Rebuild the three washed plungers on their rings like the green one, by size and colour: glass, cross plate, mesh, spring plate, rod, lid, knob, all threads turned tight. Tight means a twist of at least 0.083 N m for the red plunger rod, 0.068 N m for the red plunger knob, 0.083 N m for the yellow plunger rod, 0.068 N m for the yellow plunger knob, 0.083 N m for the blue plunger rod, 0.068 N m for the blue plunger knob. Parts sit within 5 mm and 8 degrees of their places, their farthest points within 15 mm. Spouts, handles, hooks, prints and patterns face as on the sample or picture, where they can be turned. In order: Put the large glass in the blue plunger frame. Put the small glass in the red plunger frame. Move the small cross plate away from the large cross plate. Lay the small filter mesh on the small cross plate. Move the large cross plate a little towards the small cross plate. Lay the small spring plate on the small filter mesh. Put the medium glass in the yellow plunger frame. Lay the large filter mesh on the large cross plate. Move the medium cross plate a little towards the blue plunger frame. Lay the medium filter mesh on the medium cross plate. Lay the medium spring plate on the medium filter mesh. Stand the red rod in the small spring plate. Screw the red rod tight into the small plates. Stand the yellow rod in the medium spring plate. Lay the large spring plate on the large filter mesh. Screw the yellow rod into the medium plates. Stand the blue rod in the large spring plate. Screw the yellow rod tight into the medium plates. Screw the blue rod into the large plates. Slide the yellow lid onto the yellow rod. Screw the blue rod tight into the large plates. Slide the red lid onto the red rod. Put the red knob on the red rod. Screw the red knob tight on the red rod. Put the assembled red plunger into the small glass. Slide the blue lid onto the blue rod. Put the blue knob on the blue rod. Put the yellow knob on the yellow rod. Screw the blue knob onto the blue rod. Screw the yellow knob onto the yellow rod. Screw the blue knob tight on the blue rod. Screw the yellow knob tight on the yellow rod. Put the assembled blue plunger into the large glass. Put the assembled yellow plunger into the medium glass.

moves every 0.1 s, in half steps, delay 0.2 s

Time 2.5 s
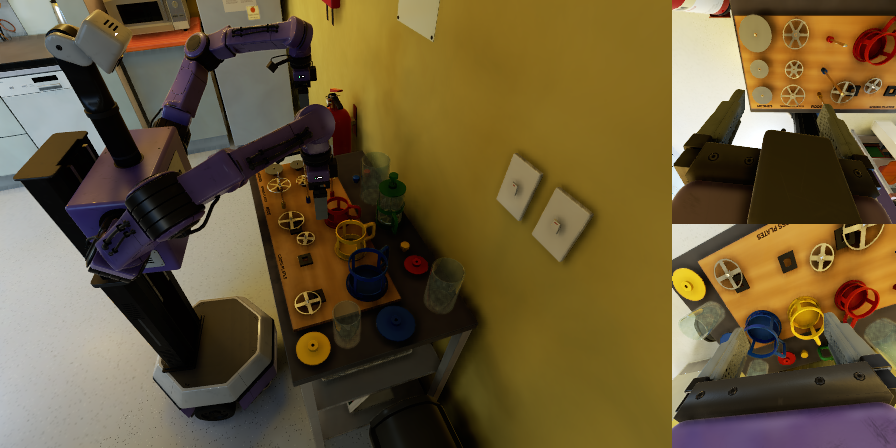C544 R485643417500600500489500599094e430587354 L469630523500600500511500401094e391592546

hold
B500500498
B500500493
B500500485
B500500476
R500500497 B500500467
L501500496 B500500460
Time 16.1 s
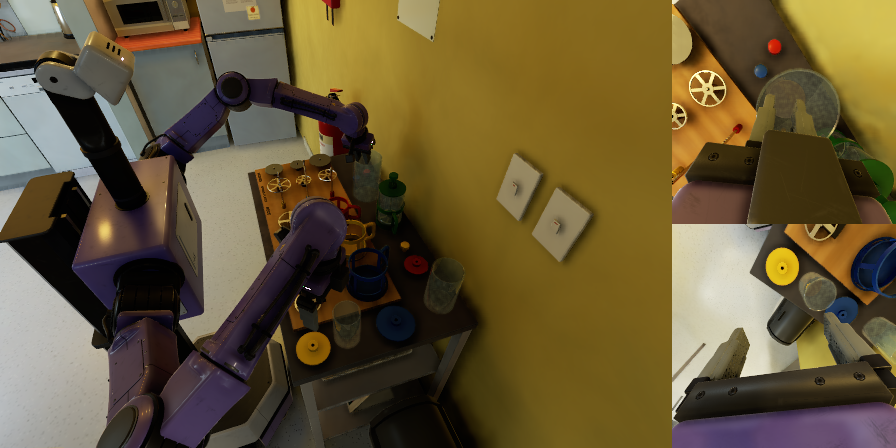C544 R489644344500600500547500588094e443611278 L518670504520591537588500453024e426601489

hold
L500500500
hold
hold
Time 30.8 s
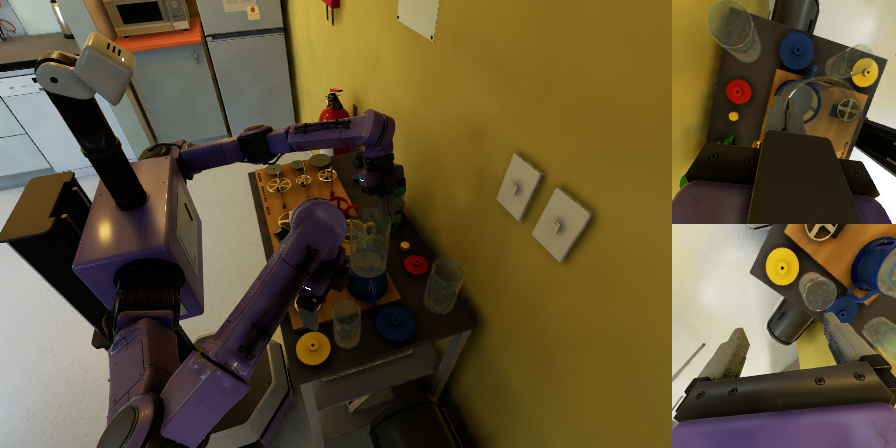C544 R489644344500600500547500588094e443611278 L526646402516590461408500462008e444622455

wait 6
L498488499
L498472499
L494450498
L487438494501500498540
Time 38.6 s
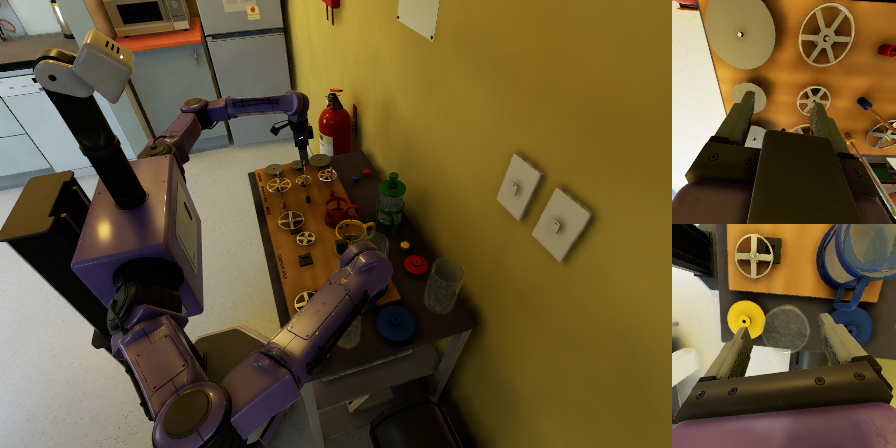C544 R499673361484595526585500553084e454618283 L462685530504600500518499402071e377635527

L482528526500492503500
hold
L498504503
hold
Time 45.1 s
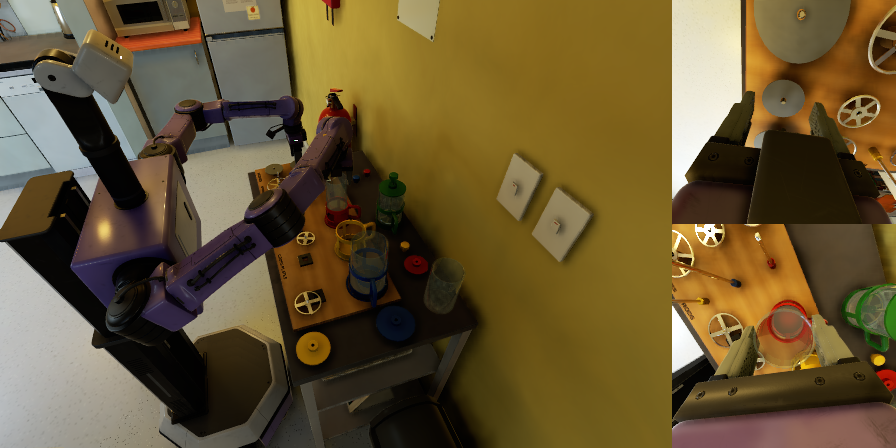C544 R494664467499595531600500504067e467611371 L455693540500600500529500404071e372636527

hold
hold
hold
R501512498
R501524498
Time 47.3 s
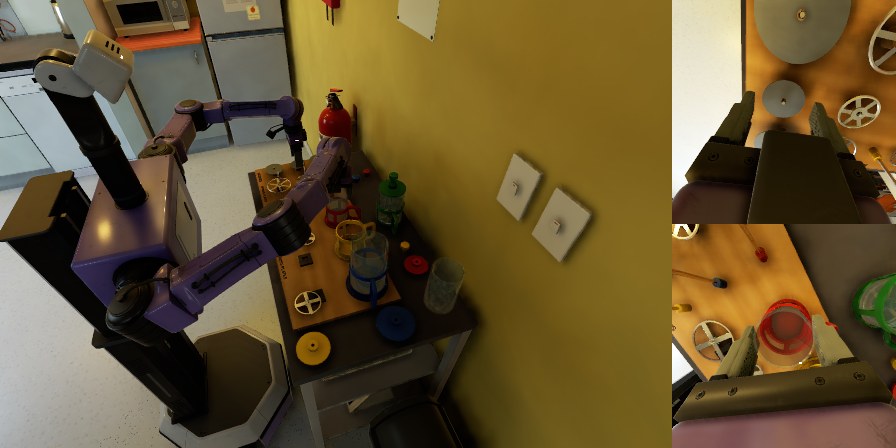C544 R495678467502595531600500495067e470616370 L455693540500600500529500404071e372636527

R500498500500526500500
R501498498500526500500
R501498498500528500500
R501498498500528500500
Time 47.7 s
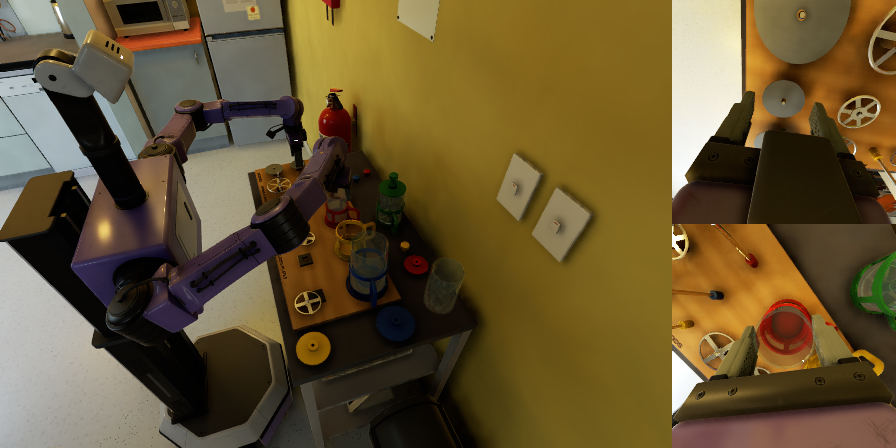C544 R495678467506595530598500480067e469615370 L455693540500600500529500404071e372636527

R501498498500528500500
R501498498500526500500
R501498498500526500500e489486507
R501498498500528500500
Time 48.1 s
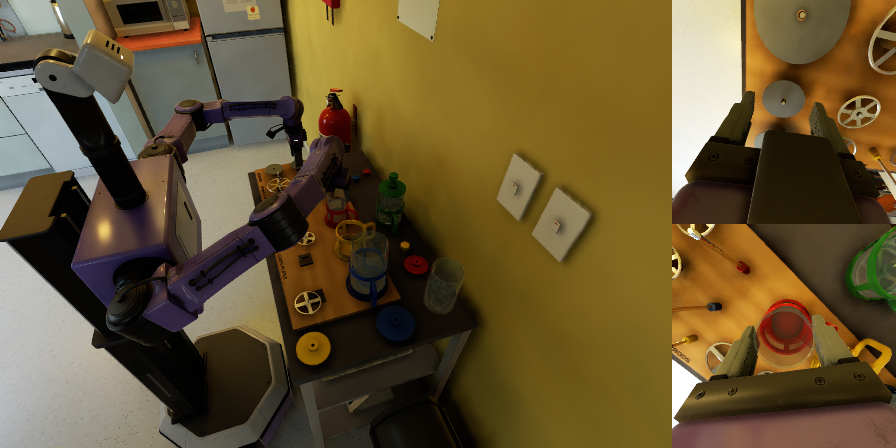C544 R495678467511595529594500465067e468613370 L455693540500600500529500404071e372636527

R501498498500528500500
R500498500500528500500
R501498498500526500500
R501498498500526500500
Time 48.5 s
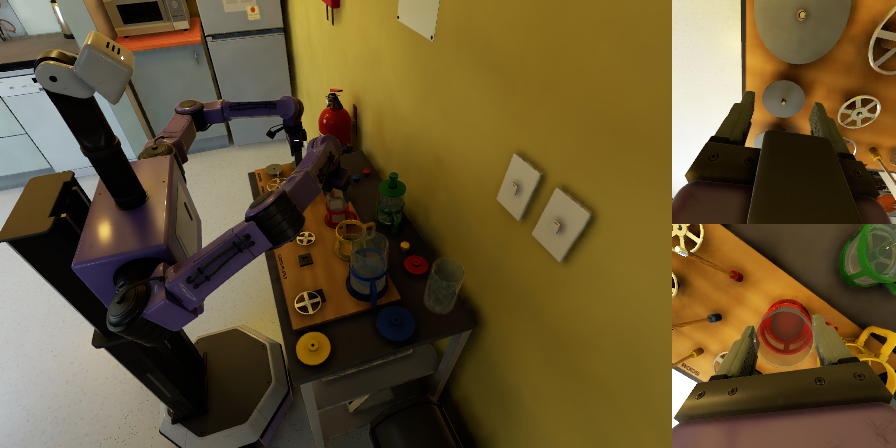C544 R495678467515595527587500451067e467611371 L455693540500600500529500404071e372636527

R501498498500526500500
R500498497500528500500
R500498497500530500500
R500498497500530500500
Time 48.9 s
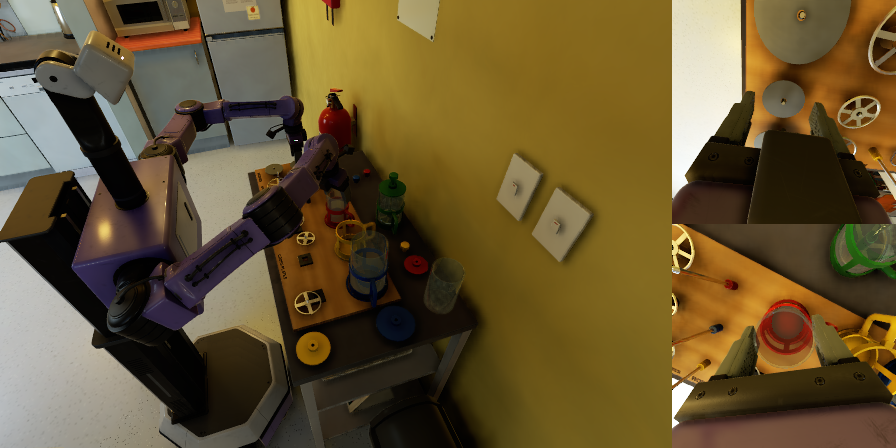C544 R496678466519595525579500439067e466610373 L455693540500600500529500404071e372636527

R501498498500528500500
R501498498500526500500
R501498498500526500500
R500498497500528500500
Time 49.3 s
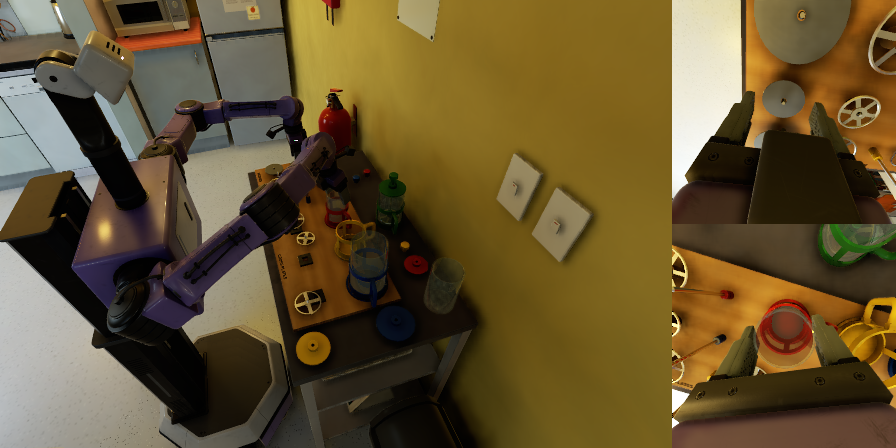C544 R496678466522595521568500427067e464609374 L455693540500600500529500404071e372636527

R500498497500528500500
R498498499500528500500
R498498499500526500500
R500498500500526500500
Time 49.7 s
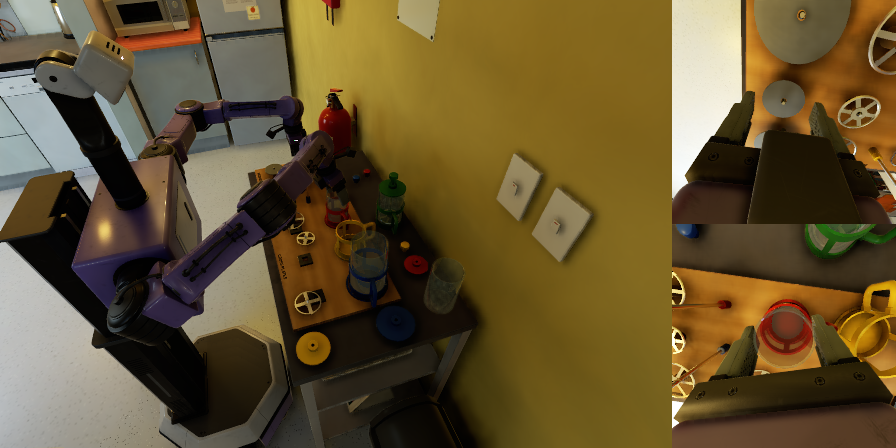C544 R496678466525595518556500417067e463609376 L455693540500600500529500404071e372636527

R501498498500528500500
R500498497498528499500
R500498497498528499500
R500498497500524500500
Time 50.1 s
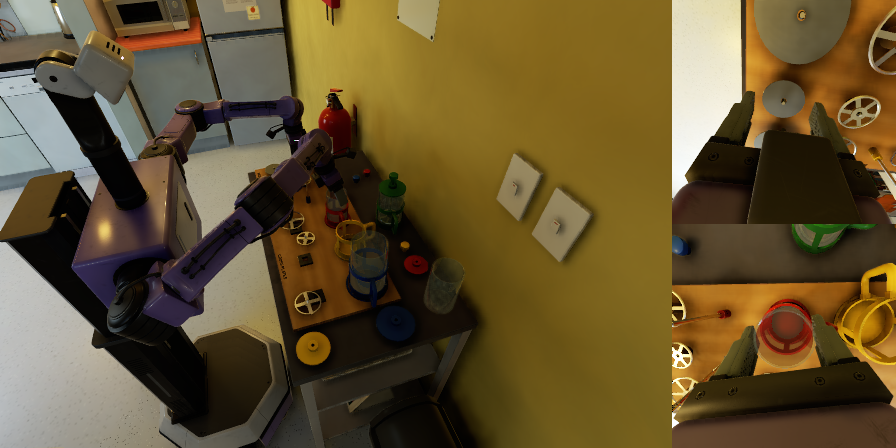C544 R496678466527595514543500410067e461609378 L455693540500600500529500404071e372636527

R498498499500520500500
hold
R501500498500508500511
hold
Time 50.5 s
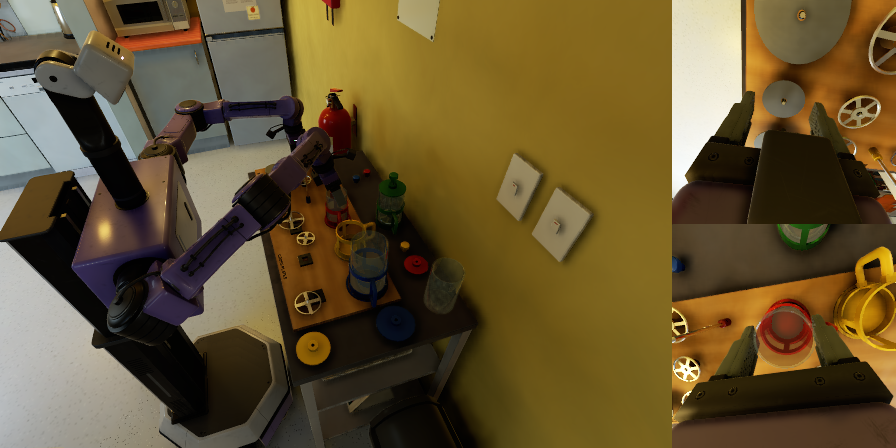C544 R496678466529595510531500405067e459609381 L455693540500600500529500404071e372636527

hold
hold
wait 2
R498484499
R496468499
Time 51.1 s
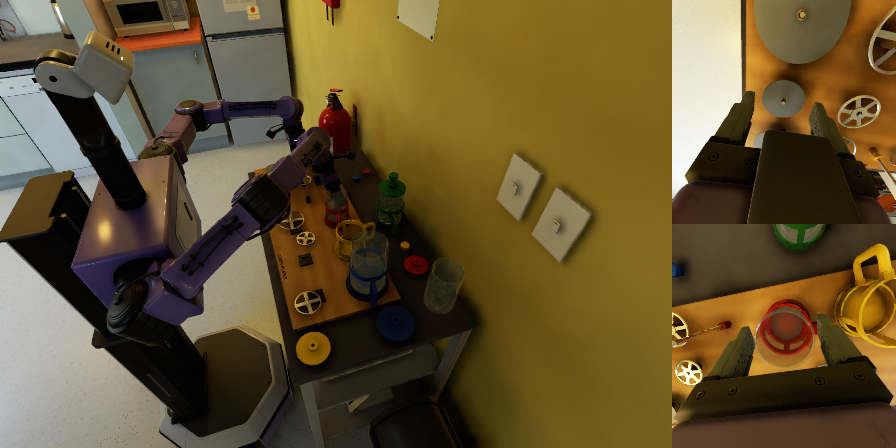C544 R496678466529595509529500404078e459609381 L455693540500600500529500404071e372636527

R480444499500504503500
R458436498499512507493
R431458491497524513500
R408498480495532519500e484472498
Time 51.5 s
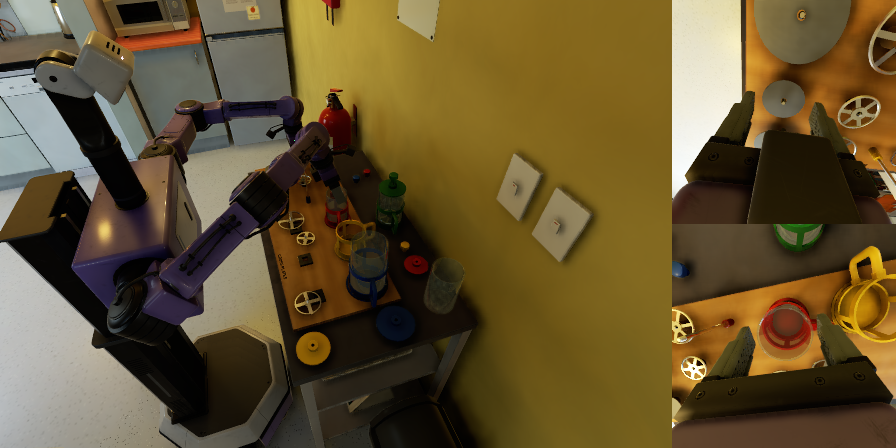C544 R495673466529595509528500404078e458608381 L455693540500600500529500404071e372636527

R401540467496538525500e499484489
R407566454497540526500
R420584436499542527500
R434592422500542526500
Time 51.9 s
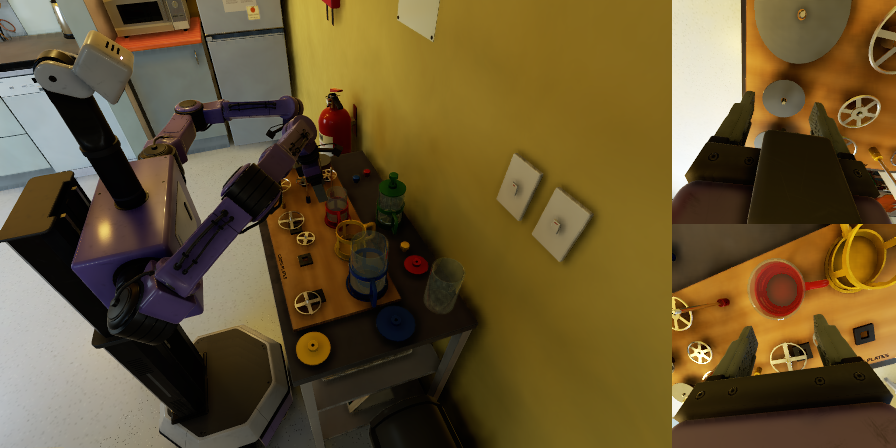C544 R481673462520598503511500401071e456603380 L455693540500600500529500404071e372636527

R449596413501540524500
R463594412503536522500
R476580427502528517500
R487562446502518514500
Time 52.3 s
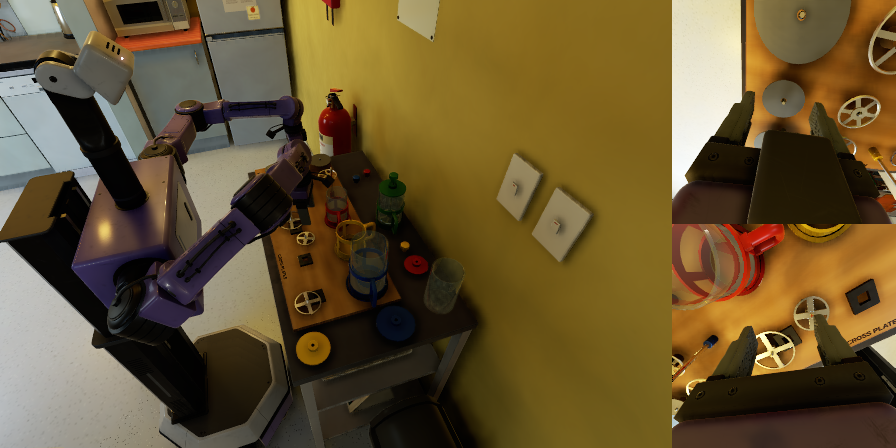C544 R471687450507600500488501401071e462603373 L455693540500600500529500404071e372637527

R494536469499510507500
hold
hold
R500500500500500500500
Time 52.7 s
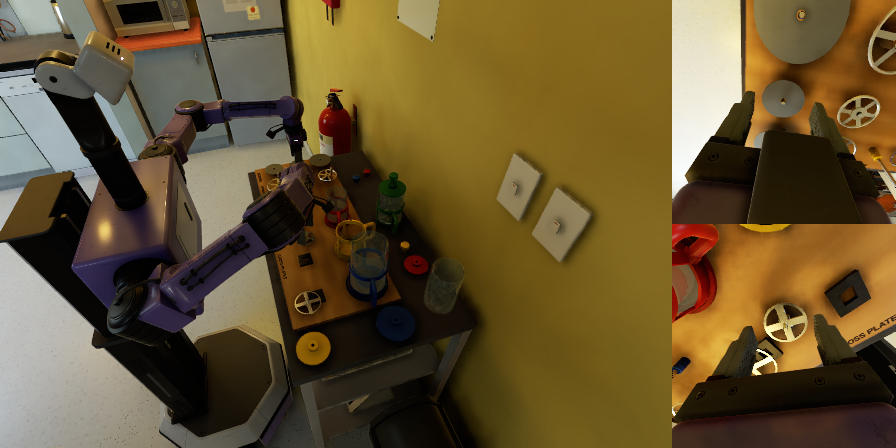C544 R469697442500600500478500402071e468607366 L455693540500600500529500404071e372637527

R500500500
hold
R500506500
R500516500
R500526500
R500530500
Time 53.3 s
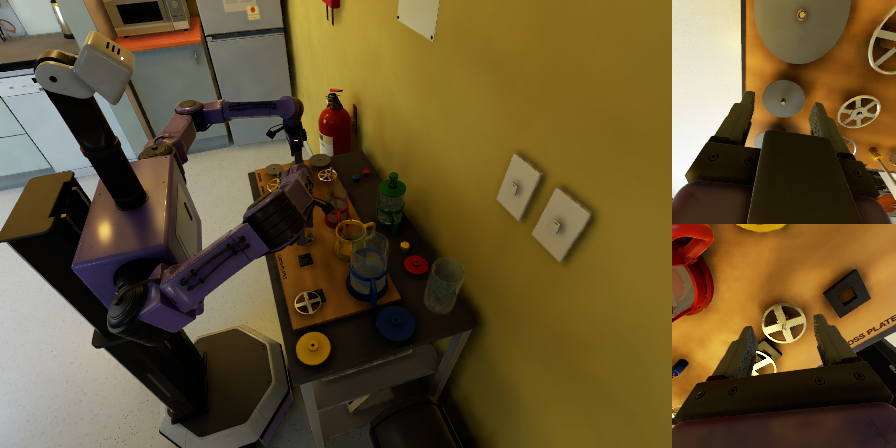C544 R469697442500600500478500403071e468607365 L455693540500600500529500404071e372637527

R500526500
hold
R500508500
hold
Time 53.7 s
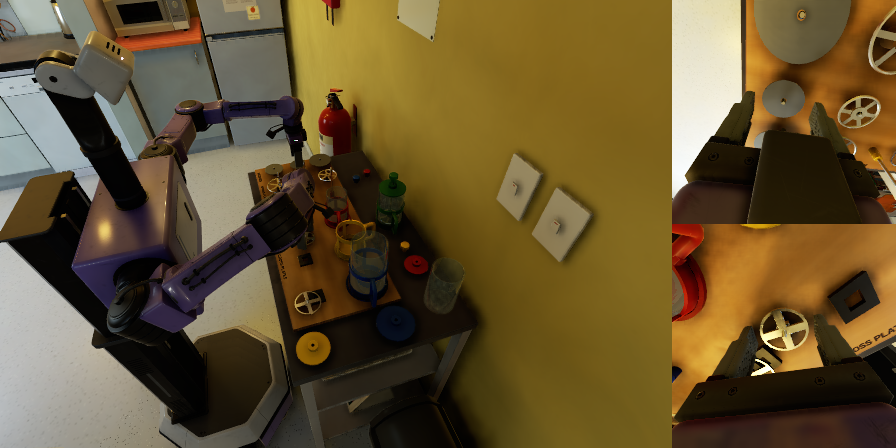C544 R469702442500600500478500403071e469609366 L455693540500600500529500404071e372637527

R500500500500500500485
hold
hold
R500500500500500500497
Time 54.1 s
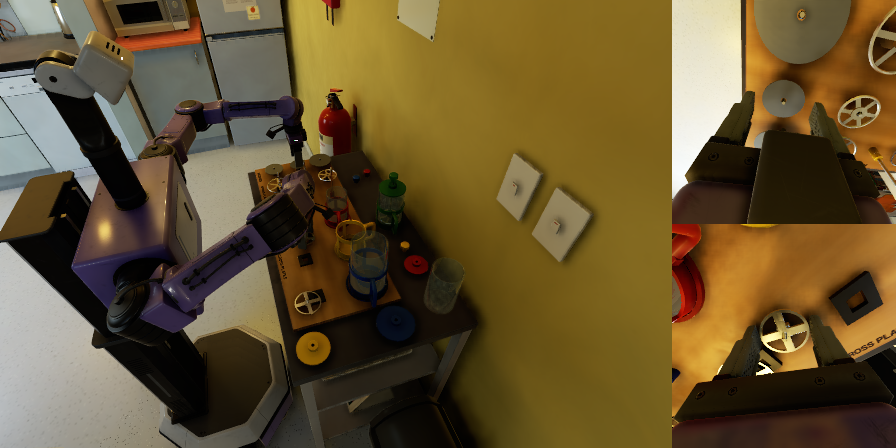C544 R469702442500600500478500403057e469610367 L455693540500600500529500404071e372637527

hold
hold
R501500498500500500496
R501500498500500500508
hold
R498500499
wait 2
R500500500
hold
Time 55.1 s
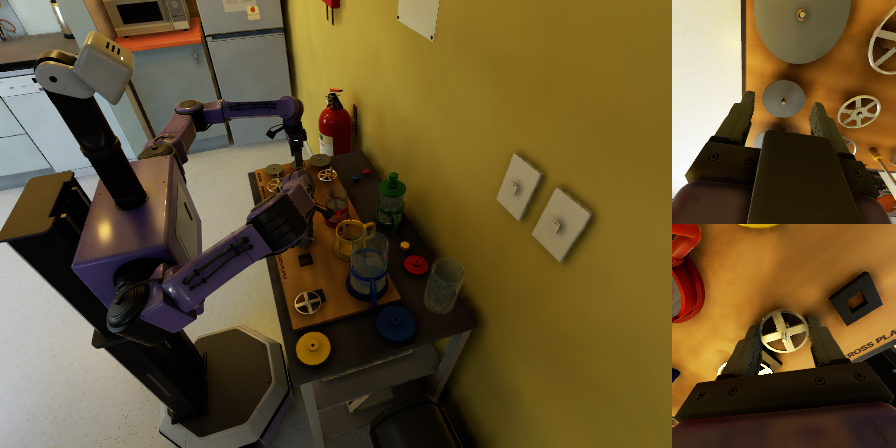C544 R469702442500600500478500403057e469610367 L455693540500600500529500404071e372637527

hold
R500488500
R500478497
R501464483500492500500
R500462462500482500500e500466462
R501468437500470500500e505462440
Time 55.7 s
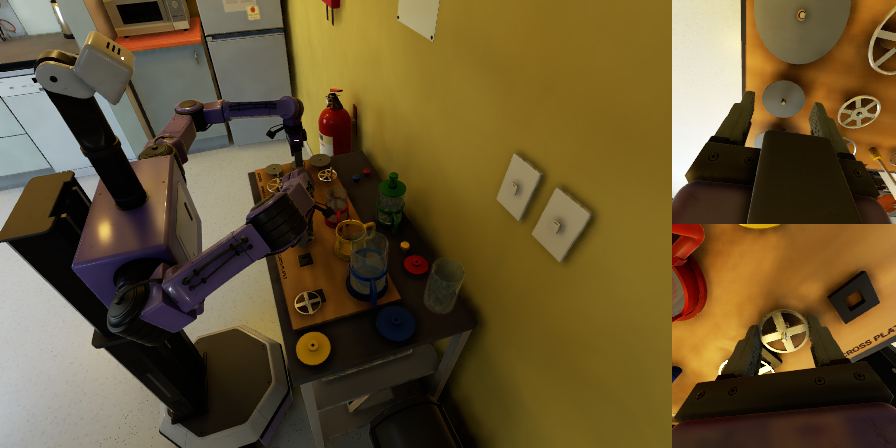C544 R469700442500600500478500403057e469609366 L455693540500600500529500404071e372637527

R501482419500462500500e509466428
R501496412500460500500e511476425
R501506416499460502500e511484429
R500512433499468502500
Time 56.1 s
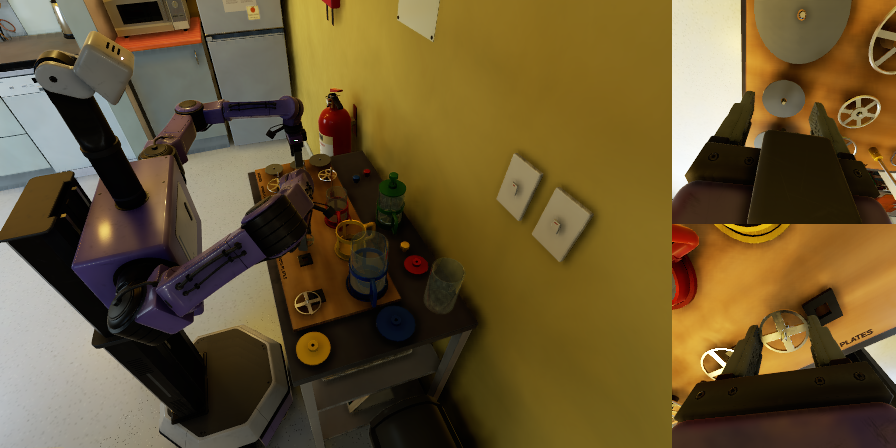C544 R469696432500600501493501400057e469604358 L455693540500600500529500404071e372637527

R499514453499478502500
R500512474500488500500
hold
hold
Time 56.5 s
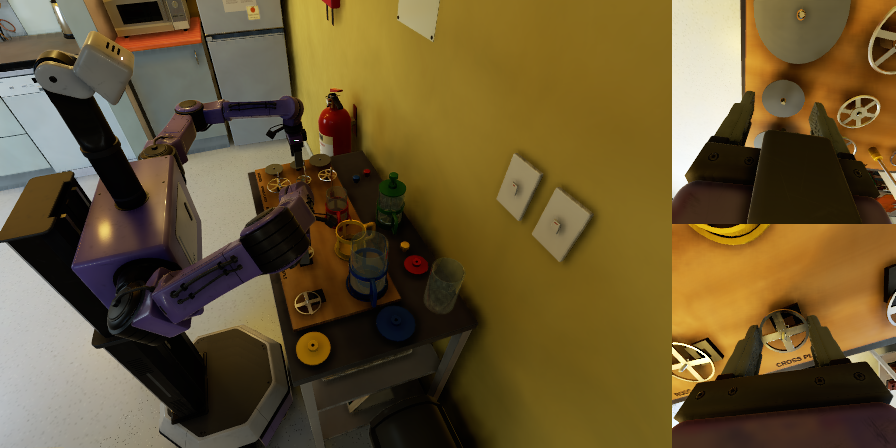C544 R470698422500600500511500401057e471602349 L455693540500600500529500404071e372637527

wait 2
R500500500504500498500
R500502500508498496500
R502506501516498490500
R502508501521496486500
